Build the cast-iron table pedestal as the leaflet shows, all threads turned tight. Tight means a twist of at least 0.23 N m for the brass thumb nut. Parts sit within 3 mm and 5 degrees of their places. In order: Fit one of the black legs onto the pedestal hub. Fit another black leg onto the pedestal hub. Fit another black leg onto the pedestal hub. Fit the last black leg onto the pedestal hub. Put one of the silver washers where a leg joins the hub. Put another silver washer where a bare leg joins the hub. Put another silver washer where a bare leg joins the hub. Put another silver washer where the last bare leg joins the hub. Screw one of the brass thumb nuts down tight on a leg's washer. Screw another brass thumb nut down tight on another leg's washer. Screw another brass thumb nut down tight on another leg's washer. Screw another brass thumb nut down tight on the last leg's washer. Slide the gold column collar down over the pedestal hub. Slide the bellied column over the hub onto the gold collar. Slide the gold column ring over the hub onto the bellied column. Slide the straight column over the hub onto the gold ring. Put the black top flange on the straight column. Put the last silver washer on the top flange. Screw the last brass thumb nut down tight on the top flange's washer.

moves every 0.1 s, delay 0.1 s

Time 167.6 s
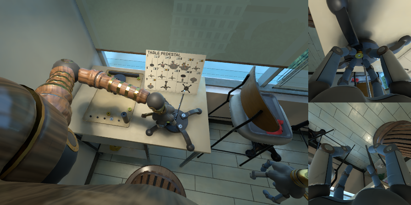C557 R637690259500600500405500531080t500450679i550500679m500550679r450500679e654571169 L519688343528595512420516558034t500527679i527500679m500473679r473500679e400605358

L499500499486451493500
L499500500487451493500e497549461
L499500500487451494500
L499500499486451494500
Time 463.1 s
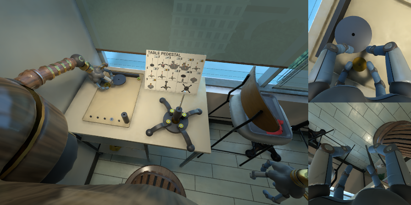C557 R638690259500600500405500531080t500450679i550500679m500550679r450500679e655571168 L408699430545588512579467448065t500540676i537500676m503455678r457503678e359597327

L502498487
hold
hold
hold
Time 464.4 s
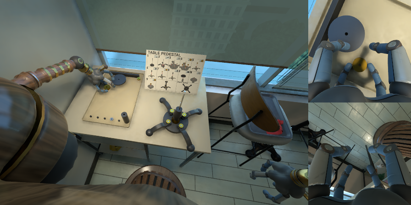C557 R638690259500600500405500531080t500450679i550500679m500550679r450500679e655571169 L408699426546588512578467448087t500553679i553500679m500447679r446500679e356596323

Lm500499500
L500493499
L500485499
L499480499
L500480499
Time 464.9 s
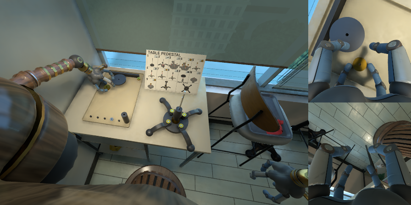C557 R638690259500600500405500531080t500450679i550500679m500550679r450500679e655571168 L408696426545588512578467448087t500553679i554500679m500446679r446500679e355595323

L500485499
hold
hold
L496492514498498503500t500499500i499500500m500501500e508488517
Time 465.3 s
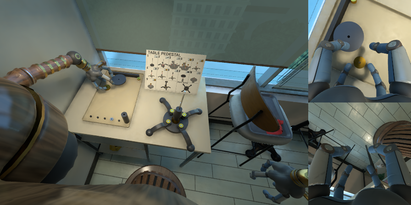C557 R638690259500600500405500531080t500450679i550500679m500550679r450500679e655571169 L408690426545588512579467448087t500554679i554500679m500446679r446500679e353592322

L491485529496494507500t500493500i494500500m500507500r506500500e516478533
L488481537493490512500t500488500i489500500m500512500r511500500e525470545
L487482534491487516500i489500500m500511500r511500500
L491486515491485519500i495500500m500505500r505500500
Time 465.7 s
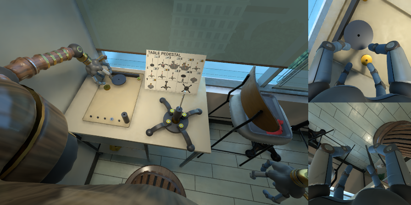C557 R638690259500600500405500531080t500450679i550500679m500550679r450500679e655571169 L405686437536593509586472457075t500547679i548500679m500452679r451500679e360584334

L496493491492485519500t500499500i499500500
L501499467494487517500t500496499i496500499m500505499r504500499
L504505455496490514500t500499500i498500500m500502500r502500500e496472499
L503515464497493508500t500498499i497500499m500503499r502500499e499487500
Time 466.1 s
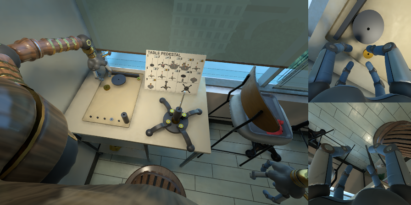C557 R637690259500600500405500531080t500450679i550500679m500550679r450500679e654571168 L401683434509600502597492479063t500541679i543500678m500458679r457500678e364569342

L503520482498497504500t500501501i500500501m500499501r500500501
L502516494
hold
hold
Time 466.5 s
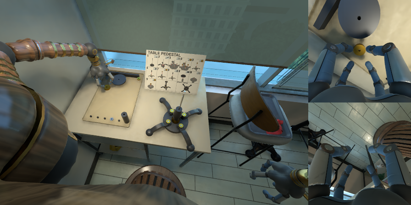C557 R638690259500600500405500531080t500450679i550500679m500550679r450500679e655571169 L403690425500600500599500485061t500540679i541500679m500459679r459500679e365567343

hold
hold
hold
L499510498
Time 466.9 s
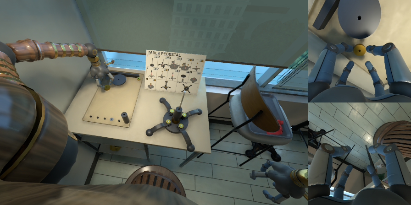C557 R637690259500600500405500531080t500450679i550500679m500550679r450500679e655571168 L402690425500600500599500485062t500541679i541500679m500459679r459500679e364567343

L497522497500499500500
L497526497
L499522498
L499516498501500500500e505510504
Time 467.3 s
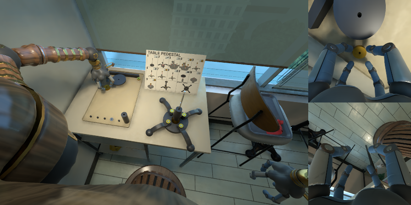C557 R637690259500600500405500531080t500450679i550500679m500550679r450500679e655571168 L402698424500600499599500486062t500541679i541500679m500459679r459500679e365573343

L500511498
L500505499
hold
hold
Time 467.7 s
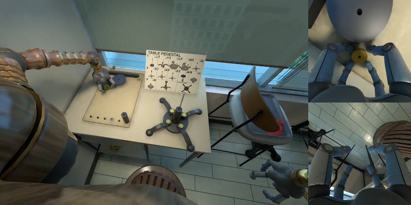C557 R637690259500600500405500531080t500450679i550500679m500550679r450500679e654571168 L401703424500600500599500486062t500541679i541500679m500459679r459500679e366576343

Lt500493500i494500500m500507500r506500500
Lt500488500i488500500m500512500r512500500
Lt500486499i487500499m500514499r513500499
Lt500497498i497500499m500504498r503500499
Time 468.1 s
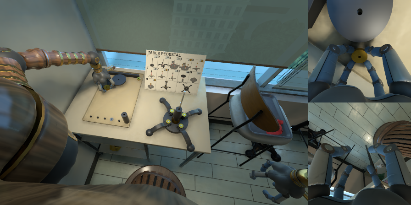C557 R638690259500600500405500531080t500450679i550500679m500550679r450500679e655571169 L402703424500600500599500486049t500534680i535500680m500465680r466500679e366576343

Lt500496497i494501496m500505496r504500497
Lt500492495i489501493m500510494r509500494
Lt500490495i486502493m500512494r511500494
Lt500491496i487502494
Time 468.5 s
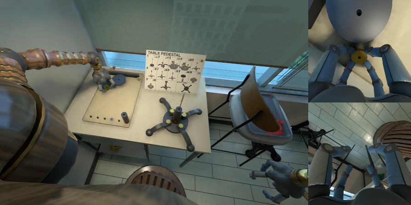C557 R637690259500600500405500531080t500450679i550500679m500550679r450500679e655571168 L402703424500600500599500486047t500533679i534499678m500466678r467500678e366576343

Lm500511496r510500496
hold
L499495499
L499488499
L505478499500502500500
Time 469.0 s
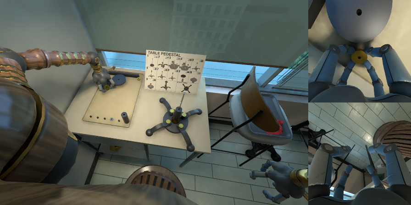C557 R637690259500600500405500531080t500450679i550500679m500550679r450500679e655571168 L401703424500600500599500486047t500532679i534500678m500466678r468500678e366576343

L515469499500504500500
L530464499500508500500e505475507
L545464498500513500500e513476515
L554467496500516500500e516478517
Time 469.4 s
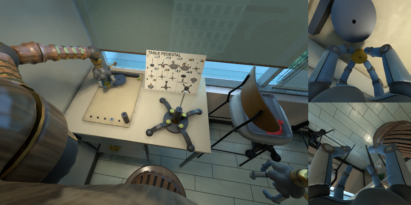C557 R638690259500600500405500531080t500450679i550500679m500550679r450500679e655571168 L408691424500600501598500479047t500532679i534500678m500466678r468500678e366568344

L556467494500517500500e518482517
L555465491500517500500e518480515
L554465488499517500500i487502495m501511496r510501496e519481515
L554466485499518499500e519483514
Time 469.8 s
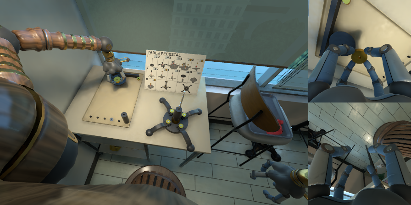C557 R637690259500600500405500531080t500450679i550500679m500550679r450500679e654571168 L432676421500600501590501455046t500532679i534500678m500466678r468500678e372557350

L552465485500518499500e522480515
L551466482500517500500e521482513
L551465480499517500500e523481513
L550465478499518499500e523482512
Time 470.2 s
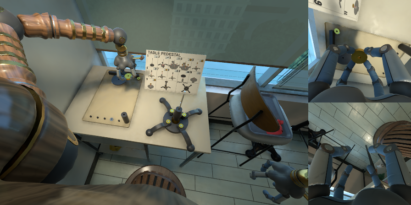C557 R637690259500600500405500531080t500450679i550500679m500550679r450500679e654571168 L456662415500600501574501433046t500533679i534500678m500466678r468500678e381548355

L549465476500518499500e523483511
L548465474500518500500e525483511
L547465473499518500500e526484511
L547465471499517499500e526485510
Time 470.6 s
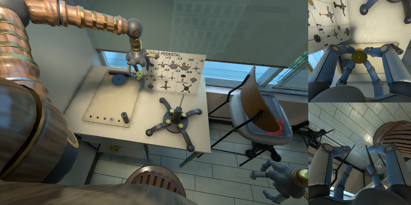C557 R637690259500600500405500531080t500450679i550500679m500550679r450500679e654571168 L478647404500600501553501415046t500533679i534500678m500466678r468500678e390539360

L545465470499517499500e527484509
L543466468500518500500e528485508
L542466465500518500500e529484507
L540466462499517500500i486503494m501510496r509502496e528484506
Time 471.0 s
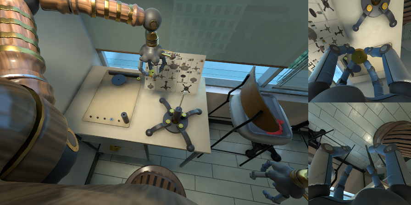C557 R637690259500600500405500531080t500450679i550500679m500550679r450500679e654571168 L498632391500600501528501404046t500533679i534500678m500466678r468500678e402532363

L537466460499517500500e527488506
L535468457499516499500e524505509
L532470456500515499500e524506509
L529476457500513500500e529498507
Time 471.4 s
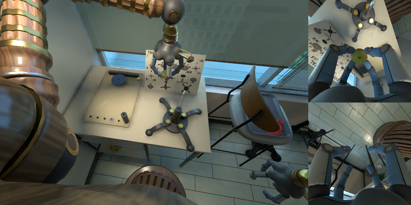C557 R637690259500600500405500531080t500450679i550500679m500550679r450500679e654571168 L516617374500600501502501400047t500533679i534500678m501466678r468500678e413527366

L529484458499510500500e533494506
L524493465499506500500e529496505
L516501476e521500504
L507504487e512503503
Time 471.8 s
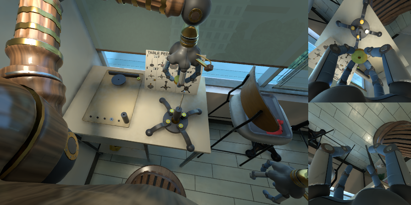C557 R637690259500600500405500531080t500450679i550500679m500550679r450500679e654571169 L528610356500600501486501401046t500533679i534501678m501467678r468500678e426525369

Le505502501
hold
L498499500
hold
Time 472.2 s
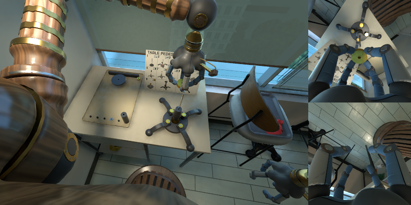C557 R637690259500600500405500531080t500450679i550500679m500550679r450500679e654571168 L530611353500600500486500401046t500533679i534501678m501467678r468500678e428525369

hold
hold
L497499499
hold
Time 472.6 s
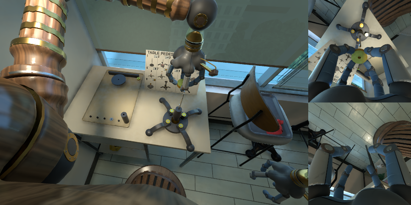C557 R637690259500600500405500531080t500450679i550500679m500550679r450500679e654571168 L531611353500600500486500401046t500533679i534501678m501467678r468500678e429525369

Lt500490496m500509496r509503497
hold
hold
L503504493500500499500
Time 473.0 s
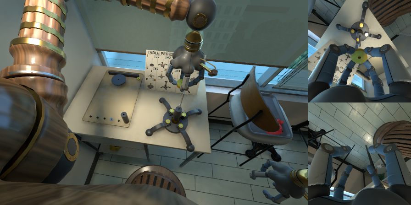C557 R637690259500600500405500531080t500450679i550500679m500550679r450500679e654571168 L530612353500600500486500401046t500533679i534501678m500467678r467501678e428525369

L506508487
L506509487
L504508490
L501506494499500499500
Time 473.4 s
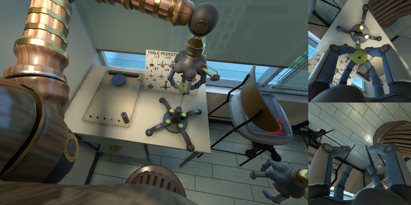C557 R637690259500600500405500531080t500450679i550500679m500550679r450500679e654571168 L533615350501600500486500401047t500533679i534501678m500467678r467501678e431527370

L499502498
L498500500
L499500500
L499500500
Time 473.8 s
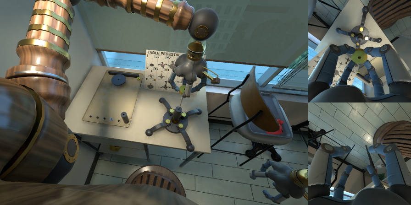C557 R637690259500600500405500531080t500450679i550500679m500550679r450500679e654571168 L534617348501600499486499401047t500533679i534501678m500467678r467501678e432529371

L498500500
hold
L497500499i486503493m501508497r509502496
L497500498
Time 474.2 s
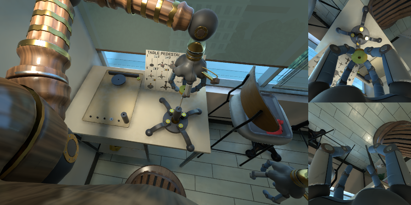C557 R637690259500600500405500531080t500450679i550500679m500550679r450500679e654571168 L533617349501600499486499401047t500533679i534501678m500467678r467501678e432529371

L498500497
L500500498
L501500499
L500500500
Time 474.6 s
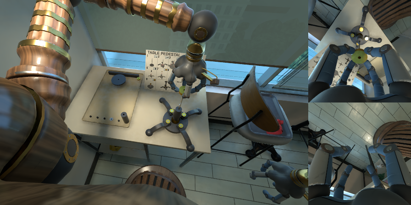C557 R637690259500600500405500531080t500450679i550500679m500550679r450500679e654571168 L534618348501600499486500401047t500533679i534501678m500467678r467501678e432529371

hold
L498501500
L497502499i487504494m501507497
hold
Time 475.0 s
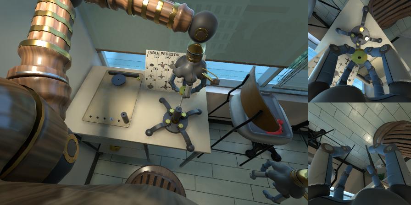C557 R637690259500600500405500531080t500450679i550500679m500550679r450500679e654571168 L534619348501600499486500401047t500533679i534501678m500467678r467501678e432530371

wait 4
L498499499
hold
hold
L498507499e504503501
L498516499501500501500e508504502
